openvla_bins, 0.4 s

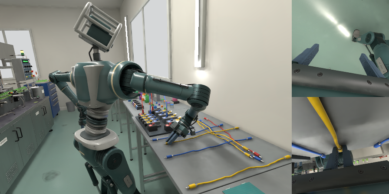R 133 261 917, -66 74 -10, 35 19 -92, 13. L -483 290 1286, 7 97 21, 73 10 -68, 110. Base. Camera 1332, -6 -97 -22

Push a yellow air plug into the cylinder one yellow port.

128 107 126 130 133 123 0 128 128 128 128 128 128 255 128 128 128
